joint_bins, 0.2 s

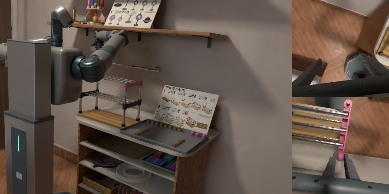R joints 114 -12 -102 57 -62 89 69, 617 178 329, 0 0 -100, 5 100 0, 24. L joints 89 84 -72 123 -80 105 -117, 419 482 260, 0 0 -100, 39 -92 0, 128. Torso joints 665. Base. Camera -956 -1132 602, 85 47 -22, 50 -86 8

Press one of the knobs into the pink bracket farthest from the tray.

123 129 125 133 125 122 131 0 128 128 128 128 128 128 128 255 128 128 128 128
